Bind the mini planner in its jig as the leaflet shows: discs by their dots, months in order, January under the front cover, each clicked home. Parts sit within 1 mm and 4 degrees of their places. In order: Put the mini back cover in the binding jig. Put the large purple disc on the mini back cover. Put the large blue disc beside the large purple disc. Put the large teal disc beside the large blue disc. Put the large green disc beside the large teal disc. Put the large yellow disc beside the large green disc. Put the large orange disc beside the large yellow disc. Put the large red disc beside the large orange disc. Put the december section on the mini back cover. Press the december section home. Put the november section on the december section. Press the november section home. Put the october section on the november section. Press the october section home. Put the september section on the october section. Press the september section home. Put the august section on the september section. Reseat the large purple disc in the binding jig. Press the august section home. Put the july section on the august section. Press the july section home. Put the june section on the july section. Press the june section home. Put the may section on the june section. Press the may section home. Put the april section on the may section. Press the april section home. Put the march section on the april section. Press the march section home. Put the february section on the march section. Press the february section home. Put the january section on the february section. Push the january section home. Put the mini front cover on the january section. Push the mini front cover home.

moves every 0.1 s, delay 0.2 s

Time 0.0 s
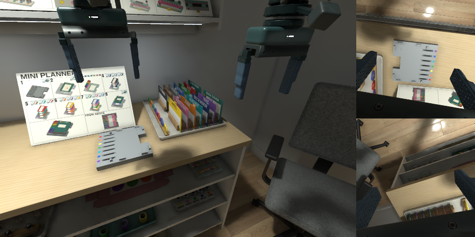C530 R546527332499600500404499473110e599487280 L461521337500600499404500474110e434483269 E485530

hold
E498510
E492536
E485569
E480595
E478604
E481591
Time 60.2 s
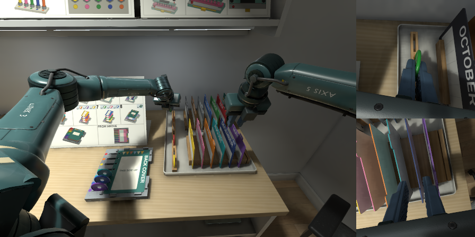C535 R547575354498594534600501504023e590523273 L490594407515577562597501476004e421535331 E528535

L489496440498522501500e455498471
L483499443499522501500
L473502450499524501500
L464504455498525500500
L457506458498525500500
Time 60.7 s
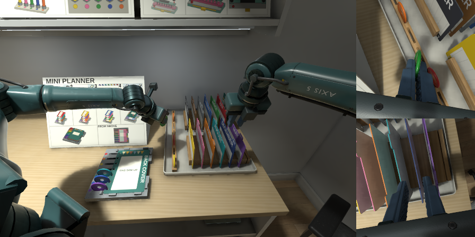C535 R547574354498594534600501504023e590523273 L482592376537578550579502438004e395536313 E528535

L454507460499526501500
L453507461499526501500
L452507461499526501500e479515445
L451508461499526501500e486517450
L452507462499526501500e491515456
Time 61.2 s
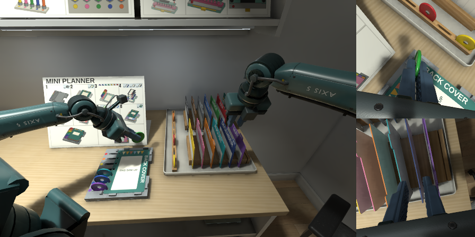C535 R547574354498594534600501504023e590523273 L455595351555580523537501407004e378544283 E528535

L457506466499523501500e495510466
L466505473499518501500e497506475
L478504483499511501500
L488502492499506501500
hold
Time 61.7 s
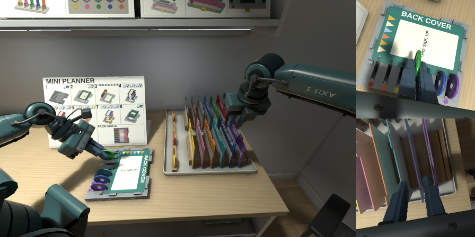C535 R547574354498594534600501504023e590523273 L438597337559581504507500400004e375549266 E528535

hold
hold
L500506501
L500513501501500499500
L500519500
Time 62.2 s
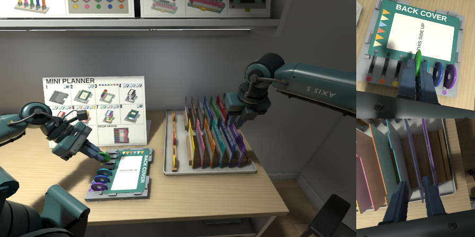C535 R547574354498594534600501504023e590523273 L436599337558581502505500400004e375549266 E528535

L500523500
L501522500
L501519500e501503504
L501516500
L502513500
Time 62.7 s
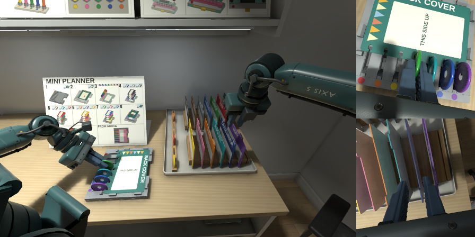C535 R547574354498594534600501504023e590523273 L437610337559580503504500400004e375549267 E528535

L503512500
L503514500
L503515500
hold
L503513500
L502510500
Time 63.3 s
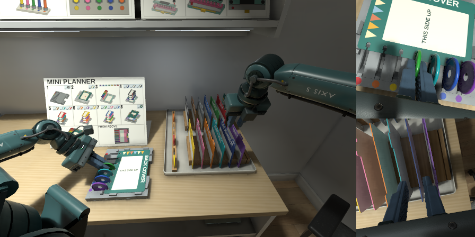C535 R547575354498594534600501504023e590523274 L437611338560580503504501400004e375549269 E528535

L501504500
L500498500
L500496500
L500495500
hold
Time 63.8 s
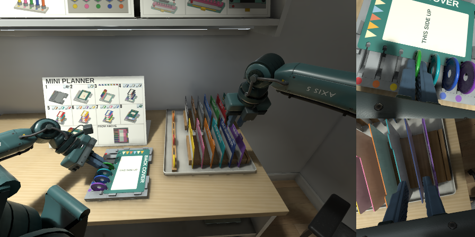C535 R547574354498594534600501504023e590523273 L437610337559581503504500400004e375549267 E528535

hold
L500499500
hold
hold
L500503500
L500504500
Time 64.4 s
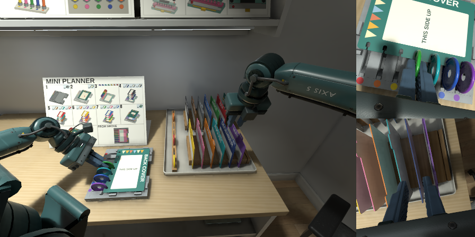C535 R547574354498594534600501504023e590523273 L437609337559581503504501400004e375549267 E528535

L500504500
L500502500500500500511
hold
hold
hold
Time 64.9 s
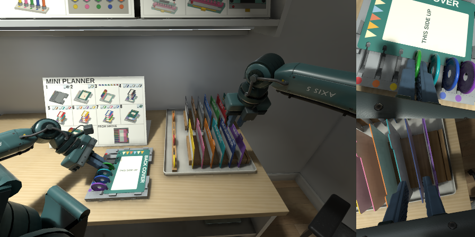C535 R547574354498594534600501504023e590523273 L437611337559581503505500400014e375549268 E528535

hold
L500498500
L500494500
L500483500500499500500e500503495
L503472502500498500500e500504495
L512471508500493500500
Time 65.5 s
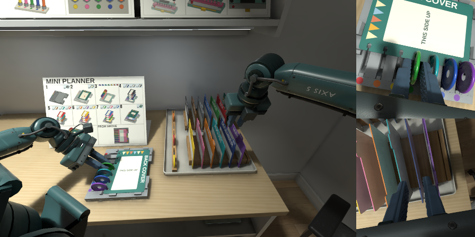C535 R547575354498594534600501504023e590523273 L437607337559581503505500400015e375549267 E528535

L523477515500486500500
L535489524499478500500
L543498530500473500500
L544503530500472500500e507491538
L542503528500473499500
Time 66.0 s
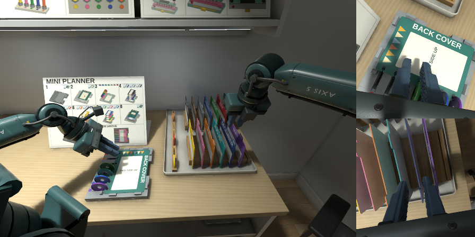C535 R547575354498594534600500504023e590523273 L451598347554581521535500406015e376545275 E528535

L539502526500474499509
L538503522500475500500
L537503519500474500500
L535502509500473500500
L534500499500472499500
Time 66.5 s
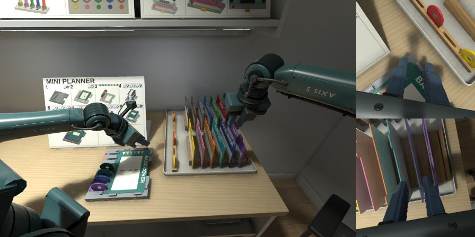C535 R547575354498594534600500504023e590523273 L473600360538581544575501434024e386540301 E528535

L533499487500470499500
L533498475500468499500
L531497469500469499500
L527498471500473500500
L519499478500480500500
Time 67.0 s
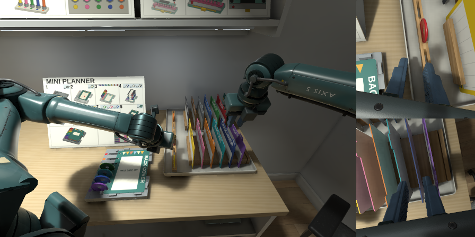C535 R547575354498594534600500504023e590523273 L491599351510581558599500483024e412536327 E528535

L511500487500488500500
L505500494500494500500
hold
hold
L500501500
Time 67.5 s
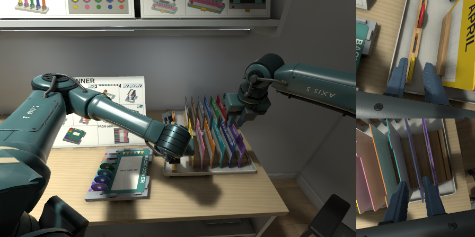C535 R547575354498594534600501504023e590523273 L497599344498581559600500504024e428537334 E528535

L499506501499500500500
L498513501
L498519501
L499522501
L500522501
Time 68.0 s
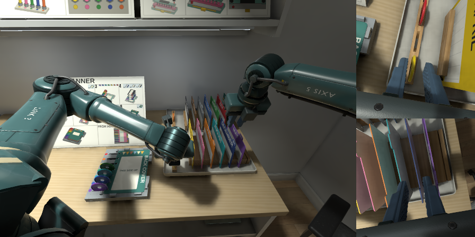C535 R547575354498594534600501504023e590523273 L496604345498581558600500504024e428540334 E528535

L500520500
L500513499
L500506500500500500476e502499501
L500502500
hold
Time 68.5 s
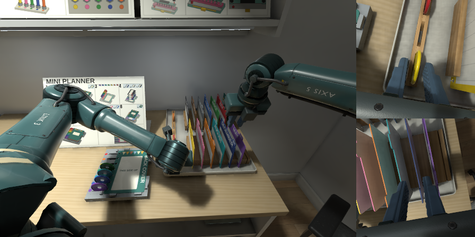C535 R547575354498594534600501504023e590523273 L496612345498581559600500504024e429543334 E528535

hold
hold
L500500500
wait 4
L500499500
L500492500
L500484500
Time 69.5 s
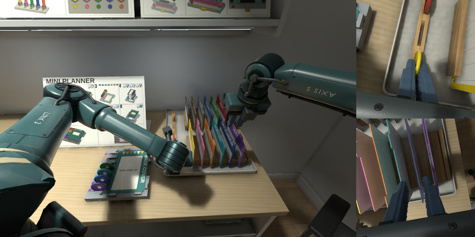C535 R547574354498594534600501504023e590523273 L496612345498581558600500504004e429543334 E528535

L500473500
L499466501500501500500
L495470506500505500500
L489481512500511500500
L482492520500520500500
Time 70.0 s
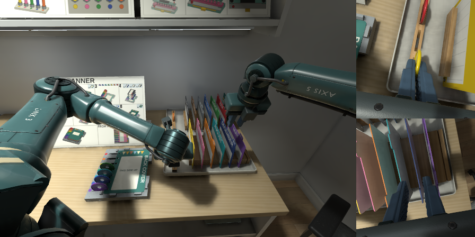C535 R547574354498594534600501504023e590523273 L496599345499581559600500502004e424537333 E528535

L476499526500527500500
L472502527500530500500
L471502526500531500500
L469501517501531499500
L467500507501529499500
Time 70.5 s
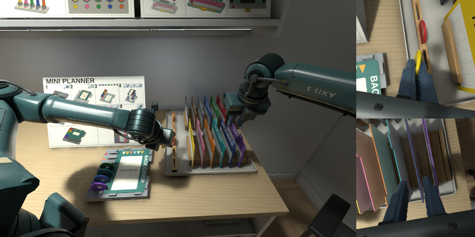C535 R547574354498594534600501504023e590523273 L484597357523582553592500460004e396538314 E528535

L464500497501527500500
L462500489501526500500
L460501483501525501500e479511454
L459501479500526501500e483512457
L458502478500527500500e489512463
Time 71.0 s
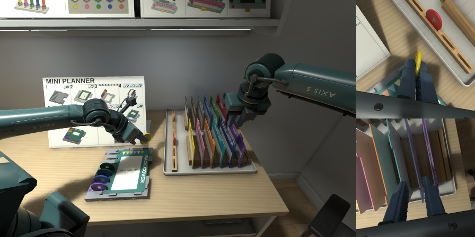C535 R547574354498594534600501504023e590523273 L464597357547581535560500420004e379542288 E528535

L456502478500528500500
L456501477500528500500
L464500480500523501500
L476501487500515501500
L488501494500509501500
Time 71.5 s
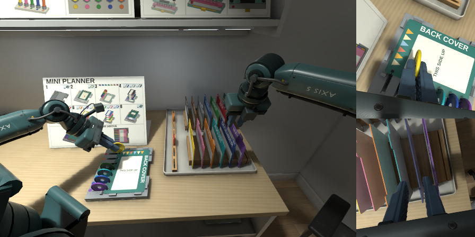C535 R547575354498594534600501504023e590523273 L441597346559580509516500401004e376547272 E528535

L496501498
hold
hold
hold
L501506500
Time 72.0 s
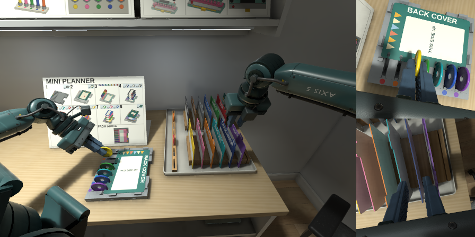C535 R547575354498594534600501504023e590523273 L436598343559581503505500400004e375547272 E528535

L501512500
L500519501e501504503
L500524501e501503504
L500522500
L501518499
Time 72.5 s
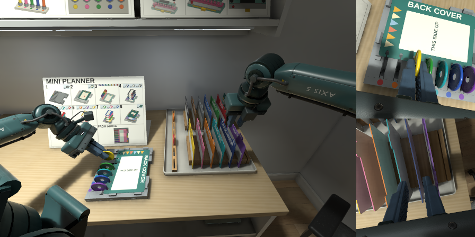C535 R547574354498594534600501504023e590523273 L436605343559581503505500400004e376547273 E528535

L502515500
L502514500
L502513500
L503515500
L503516500
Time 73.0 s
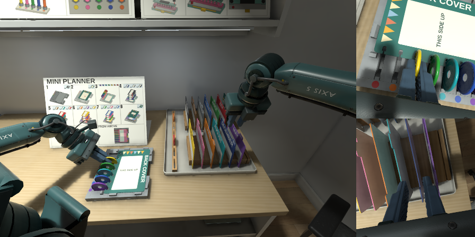C535 R547574354498594534600501504023e590523274 L437611344560580503505501400004e376547276 E528535

hold
L503514500
L503511500
L502505500
L500499500
L500496500
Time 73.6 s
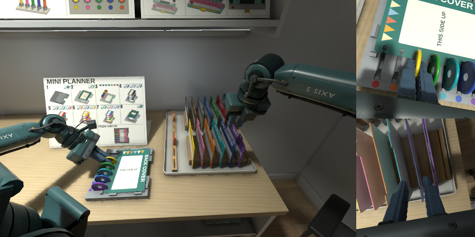C535 R547574354498594534600501504023e590523274 L437611344560580503504500400004e376547275 E528535

L500495500
hold
hold
L500499500
hold
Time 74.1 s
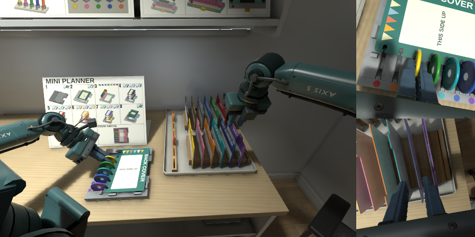C535 R547574354498594534600501504023e590523273 L437610343559581503505500400004e376546274 E528535

hold
hold
L500502500
L500504500
L500504500
L500503500500500500511
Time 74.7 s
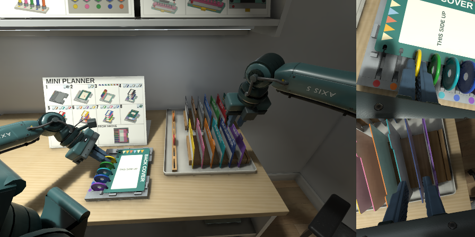C535 R547574354498594534600501504023e590523273 L437610343559581503505500400004e376546274 E528535

hold
hold
hold
hold
L500498500
L500494500e500504497
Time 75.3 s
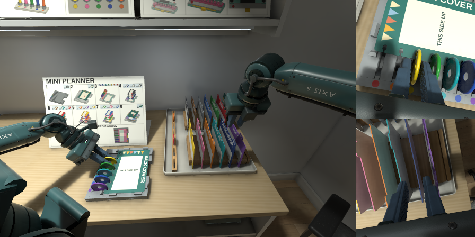C535 R547574354498594534600501504023e590523273 L437611343559581503505500400015e376546275 E528535

L500482500500499500500
L503471502500498500500
L512470508500494500500
L522474517500488500500
L535483527500481500500
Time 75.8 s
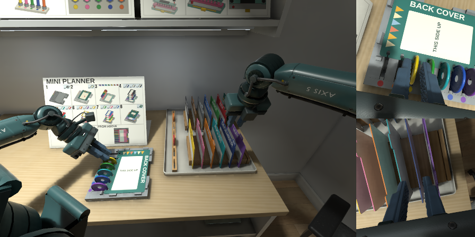C535 R547575354498594534600501504023e590523273 L439601345558581506509500400015e376547273 E528535

L544491534500475499500e509493534
L548495536500472499500e513492541
L549495537500472500509
L549496538500472500500
L547497540500471499500
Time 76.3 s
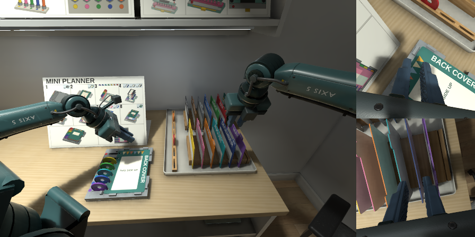C535 R547574354498594534600500504023e590523273 L462595362550581530551500414018e381541293 E528535

L540499544500470499500
L534501549501470500500
L527504554501471500500e552488547
L522506558500471500500e556490542
L519505559501471501500
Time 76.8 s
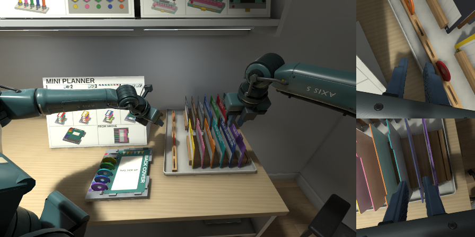C535 R547574354498594534600500504023e590523273 L483595387528581552588499453024e404535321 E528535

L518506557501471501500
L516505549501475500500
L512505538500480500500
L506503524500487500500
L502501512501494501500
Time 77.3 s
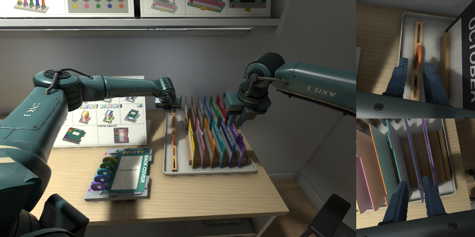C535 R547574354498594534600500504023e590523273 L493598414501581558600499499024e434536336 E528535

hold
hold
hold
hold
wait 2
L500507501
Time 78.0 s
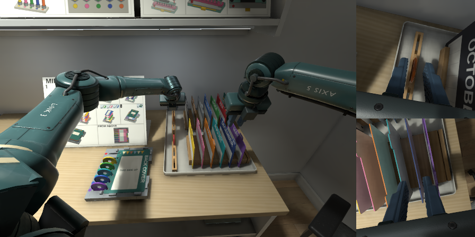C535 R547574354498594534600501504023e590523273 L493598417498581559600500504024e439537336 E528535

L501514500
L502519500
L501521500
L501522500
L501521500
